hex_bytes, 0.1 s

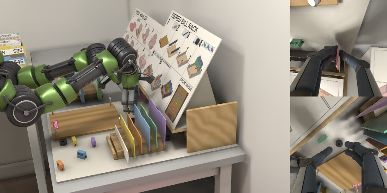R -75 626 1310, 0 100 0, -26 0 -97, 31, tips 0 -24 145, 12 23 146, -12 23 146. L -74 651 1474, 57 82 2, -13 6 99, 0, tips 0 7 144, 12 -7 145, -12 -6 145. Base. Camera 691, -2 41 91, 100 5 0

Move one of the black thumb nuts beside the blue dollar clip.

800800800800800800C1A800800800800800800800800800800800800800800800FEF800800800800800800800800800800800800
